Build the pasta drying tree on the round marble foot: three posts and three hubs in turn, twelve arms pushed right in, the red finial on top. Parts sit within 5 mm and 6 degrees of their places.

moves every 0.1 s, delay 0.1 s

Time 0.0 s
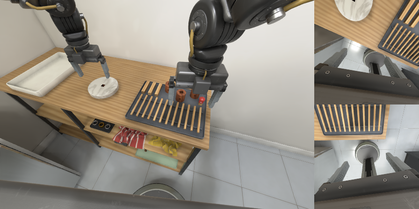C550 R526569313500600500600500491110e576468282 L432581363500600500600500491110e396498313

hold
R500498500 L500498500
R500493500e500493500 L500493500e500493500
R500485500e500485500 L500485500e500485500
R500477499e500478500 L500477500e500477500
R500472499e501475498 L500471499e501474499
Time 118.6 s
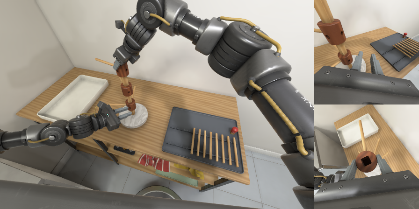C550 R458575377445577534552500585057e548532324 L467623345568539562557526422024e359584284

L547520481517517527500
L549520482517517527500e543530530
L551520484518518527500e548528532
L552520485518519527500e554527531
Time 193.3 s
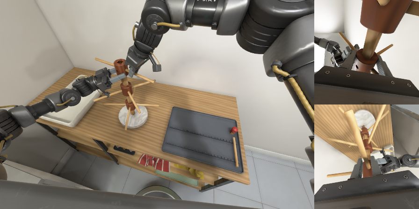C550 R473581368460588524448500414024e555514320 L462583377593473523476500597057e370584300

hold
hold
R507492498
R515483493499501500500
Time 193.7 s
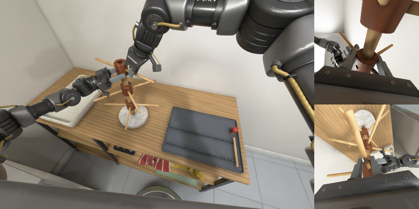C550 R473581368460588524449500414024e555514320 L462583377593473523476500597057e370584300

R532476484495504500500
R548477475491507499500 L501504500500499501500
R562489471487510498500
R567505471486511498500e557496494
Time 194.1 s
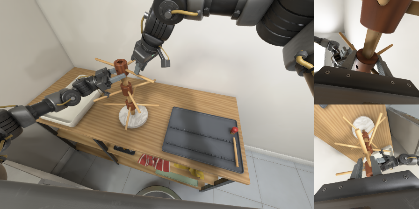C550 R484574362461590522445496417024e566508318 L462583377593472523476500597057e371584300

R567520472485512498500
R567527473486512497500
R565531474486512497500
R564533475487511497500
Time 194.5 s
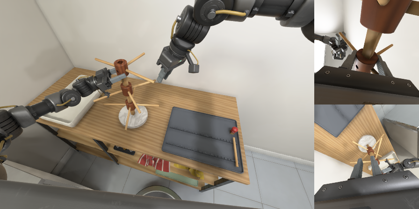C550 R505577353465593513434485426024e588510316 L462583377593473523476499597057e370585300

R563536476488511497500
R563538477489512496500
R562540478489512496500e545522484
R560541479490513496500e542522482
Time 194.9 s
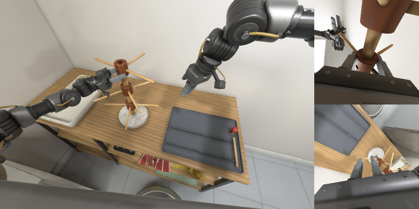C550 R533591342470595502422477442024e608518312 L462583377593473523476499597057e370585300

R559542480491513496500e540522480
R559543480491513496500
R559544482491513496500
R558545483492514495500
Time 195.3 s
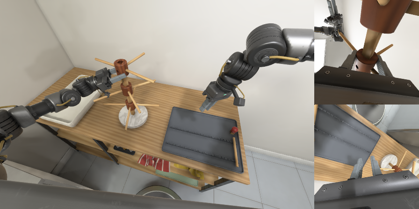C550 R555606334474597495412475459024e623527305 L462583377593473523476499597057e370584300

R557546484493514494500
R556547484493515494500
R555548485493515495500
R554548486493516494500
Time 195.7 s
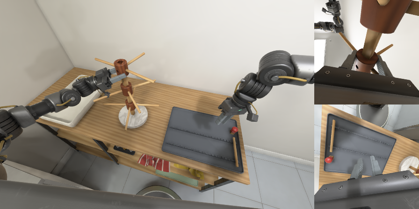C550 R577624327479597489405477479024e635538296 L462583377593473523476499597057e370584300

R555550486494517494500e517523481
R553551488494517493500e512523486
R551554489495518493500e509525488
R547555490495518493500e505528492
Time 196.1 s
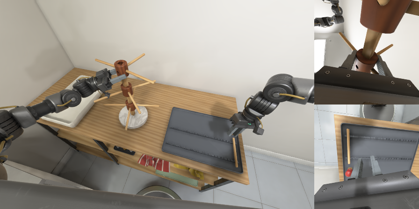C550 R598644322483597485401483502024e642548289 L462585377593473523476499597057e370585300

R535546493496517493500e501523496
R523538496496514494500e496520502
R510522499498508496500e496512503
hold
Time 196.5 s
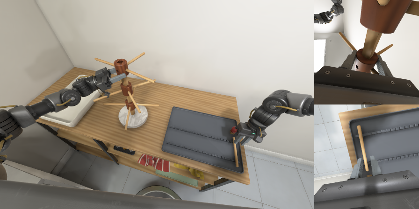C550 R612661318488598482403493525024e642556288 L462583377593473523476499597057e370584300

hold
hold
hold
hold
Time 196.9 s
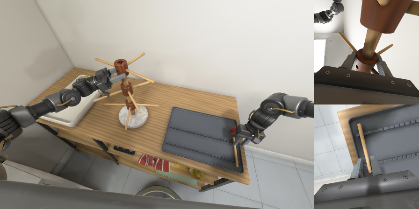C550 R613664318489598481404494527024e642558288 L462583377593473523476499597057e370585300

hold
R499500501
hold
R499500501
R499500501
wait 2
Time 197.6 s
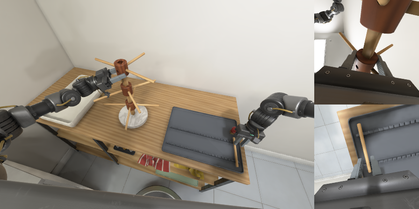C550 R613664319489598481404494527024e642558288 L462583377593473523476499597057e370584300

R500512501500501500500
R500523501
R500529500
R500523501
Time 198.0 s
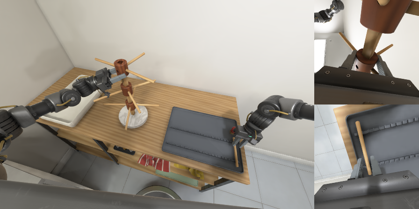C550 R613669319489598481404494528024e641560289 L462583377593473523476499597057e370584300

R500516501
R500509500
R500504500
hold
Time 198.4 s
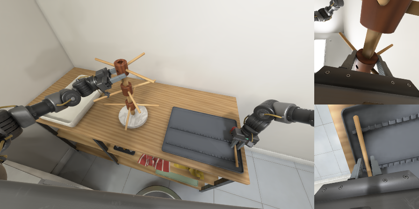C550 R613675319489598481404494528024e639565290 L462583377593473523476499597057e370584300

hold
R500500501500500500476
hold
hold
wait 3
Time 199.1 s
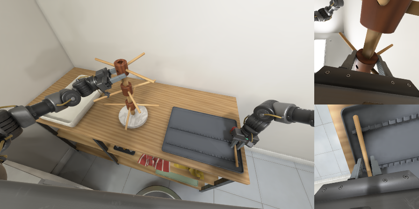C550 R613675319489598482404494528017e639565290 L462583377593473523476499597057e370584300

hold
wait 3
R499489500
R496476500
R481461502500499502500
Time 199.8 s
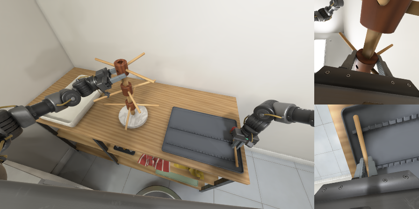C550 R613674319489598481404494528011e639564290 L462583377593473523476499597057e370585300

R462455503499498503500
R444455506499497503500e490478516
R435458507498497503500e482481524
R431461508498497504500e477483528
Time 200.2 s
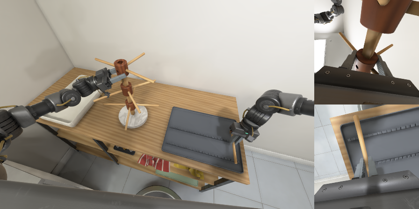C550 R601658320486597482404492526011e639557291 L462583377593473523476499597057e370585300

R430462508499498504500e474485529
R430462508500499504500e472486529
R430462509500499505500e470485529
R430463509500500505500
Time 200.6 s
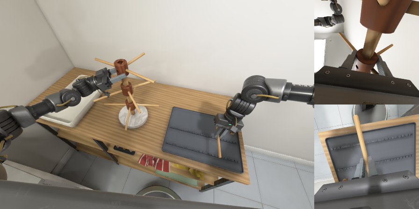C550 R575643322483597481404488523011e630550302 L462583377593473523476499597057e370585300

R430462510501500505500
R430463511501501506500
R430462512502501507500
R431463512502502507500e462484521
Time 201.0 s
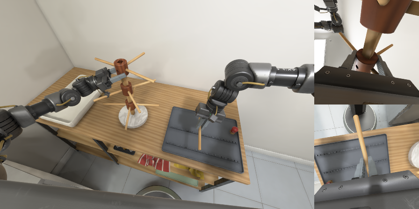C550 R552630325478596481404482523011e617544312 L462583377593473523476499597057e370584300

R430463512503503507500e458482519
R429464512503504508500
R428464513503504508500
R427463514504504509500
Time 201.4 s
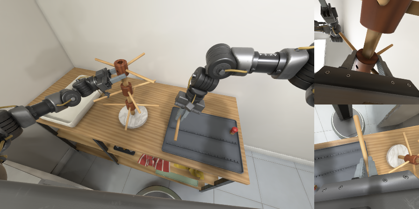C550 R525617330469594485407473525011e601539319 L462584377593473523476499597057e370585300

R428465515504504509500
R427466515505505510500
R428467515505506511500
R426468515505507511500e455492505
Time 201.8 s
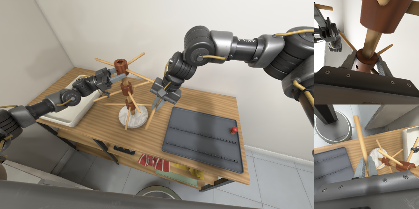C550 R494601335457590492413460529011e584534324 L462583377593473523476499597057e370584300

R426469516505507512500e453493503
R425470518506508512500e451495501
R427473521507509514500e454499499
R431475529508510516500
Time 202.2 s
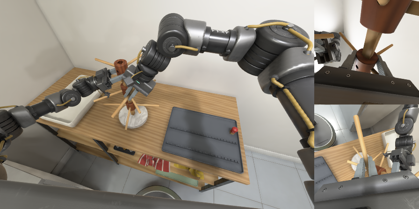C550 R466589341444583502423446533011e565532325 L462584377593473523476499597057e370585300

R442478535508510516500
R467486533506508512500
R492494525
R506500516
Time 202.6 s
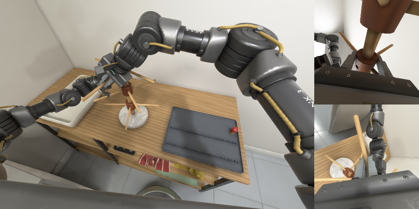C550 R444581352431570516438431536011e552534325 L463583377593472523476499597057e370585300

R507501509
hold
hold
hold
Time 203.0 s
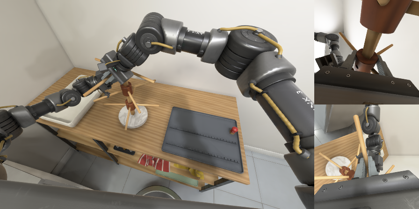C550 R445580356430569518440429536011e553535325 L462583377593473523476499597057e370585300

hold
R501500501
hold
hold
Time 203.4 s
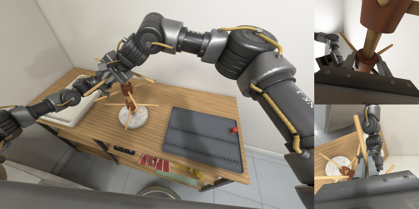C550 R445581356430569518440429536011e553535325 L462583377593472523476499597057e370585300

R501500501
hold
hold
hold
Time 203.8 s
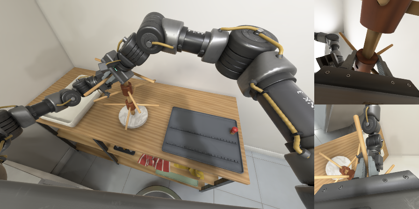C550 R446580356430569518440429536011e554534325 L462583377593472523476499597057e370585300

R500501503499500500504
R501501505
R503501507
R504500508
R506500510
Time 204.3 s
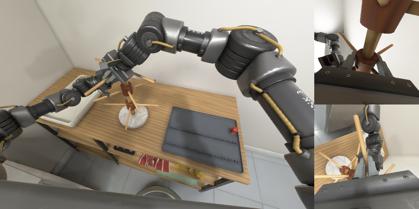C550 R446581357430569517440429537011e554535325 L462583377593473523476499597057e370585300

R506500511
R506501511
R505501509
R504501506
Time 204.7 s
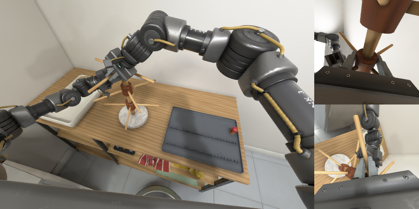C550 R448580361430569518440429537011e554535325 L462583377593473523476499597057e370585300

R502500504
hold
R500500502
hold
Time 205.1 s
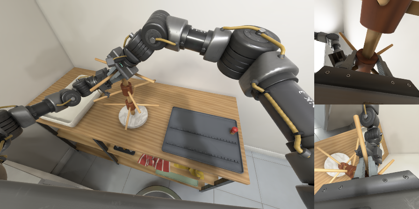C550 R449580362430569518440429537011e555535325 L462583377593473523476499597057e370585300

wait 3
R500501501
hold
hold
R500502501502500499500
R500502501503500498513
R500502501
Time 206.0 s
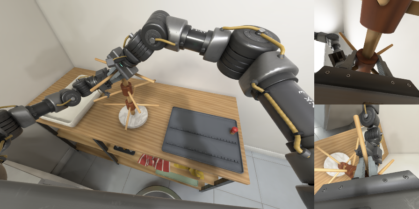C550 R449581363430569519439429536011e555535325 L462583377593473523476499597057e370585300

R500501501501500499500
hold
hold
hold
R506493496
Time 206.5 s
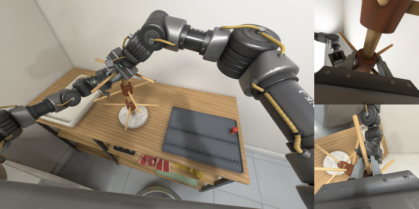C550 R449581363431570520438429534024e554534325 L462583377593472523476499597057e370585300

R515486490501500500500 L499504500498501501500
R531484480505499497500
R546492473509498494528
R556509471512498492500e551492498
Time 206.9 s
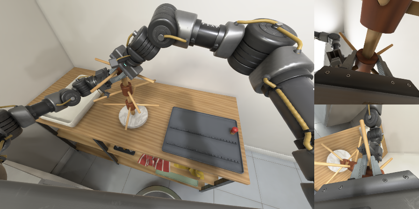C550 R457577357433571522436430531024e561531325 L462583377593473523476500597057e370584300

R560526473513499492500e552501497 L501504500
R561539477513499492500e551510496
R562543481512499492500e549515494
R562544485511500492500e548518492
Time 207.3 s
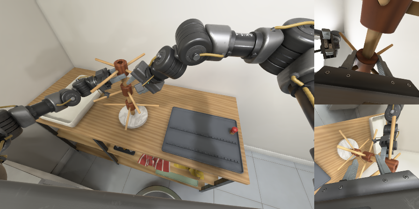C550 R479586348439572534429432518052e580531324 L462584377594473523476500597057e370584300

R563543487510501492500
R563542490509501492500
R564542492509501492500
R565542494509502492500
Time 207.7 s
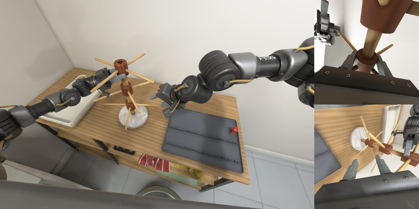C550 R503602343447572544423437510052e598538321 L462583377594473523476500597057e370584300

R566541496509503492500
R566539498508504492500e553534468
R567539499508504491500e554536460
R566536500508504491500e553535453
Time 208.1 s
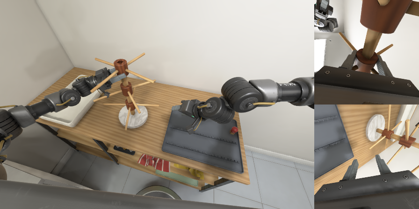C550 R528617341457572555417445506052e618552311 L462583377594473523476500597057e370584300

R566535500507504491500e551535446
R565533501507505491500e546532443
R565531503507505491500e540527441
R566530504507506490500e534521443
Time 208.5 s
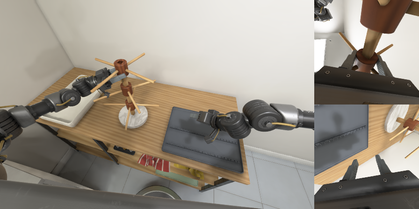C550 R553630341469571564411454507052e637565291 L462583377594473523476500597057e370584300

R567529505506506489500
R570529505506506488500
R572528506507507487500
R574527506507508486500
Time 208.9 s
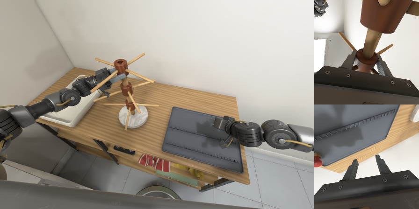C550 R576640342482569570407465510052e649571271 L462583377594473523476500597057e370584300

R575525506507509484500e508506473
R576523506507510482500
R571520505506511481500
R552516503505509483500
